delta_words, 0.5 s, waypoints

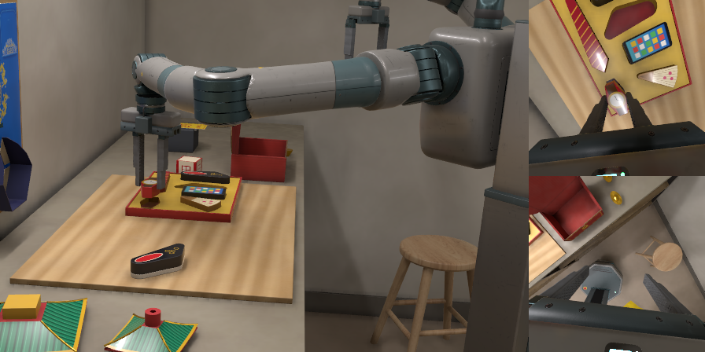R 298 225 2058, 0 100 0, 73 0 68, 128. L -238 466 1586, 0 100 1, 95 0 -32, 43. Base. Camera 545, 1 27 96, 100 -5 0

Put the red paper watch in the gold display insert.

R right 0 L down 26 tipaway 0 close 3 B500500500
